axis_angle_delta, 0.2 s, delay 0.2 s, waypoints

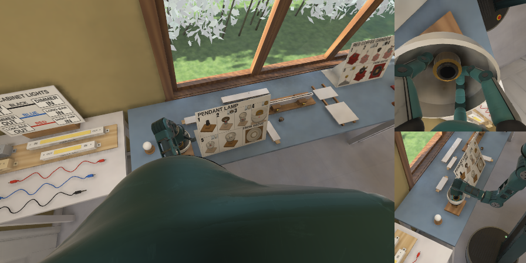R 429 11 928, -9 16 -98, -45 87 19, 40, tips 0 -68 153, 7 4 152, -8 5 153. Base. Camera 90 -16 1710, 45 -13 -89, -28 -96 0

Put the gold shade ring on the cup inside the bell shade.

position: 0.1 0.0 2.1; rotation: -0.48 -0.84 0.24 0.1; gripper: 2.5; thumb: 0.0 1.6 0.1; index: -0.4 -0.2 -0.2; middle: 0.2 -0.3 -0.2
base: 0.0 0.0 0.0
